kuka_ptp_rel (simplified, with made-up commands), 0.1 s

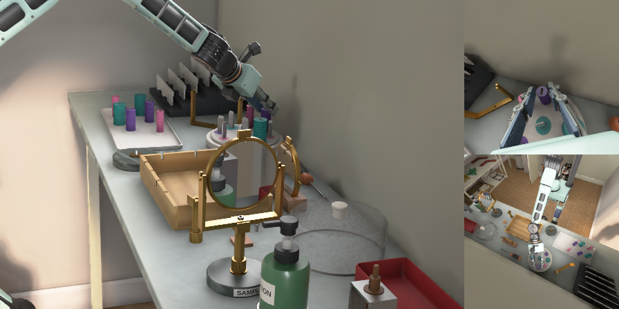R joints -16 49 -8 80 -92 -23 -99, 784 235 114, 63 45 -63, 58 -81 0, 33. Torso joints 300. Base. Camera 190 -1550 678, 26 90 -35, 96 -26 3

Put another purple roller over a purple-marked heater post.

PTP_REL {A1 -1.22, A2 -1.61, A3 -1.76, A4 -0.24, A5 -3.45, A6 -1.01, A7 4.60}
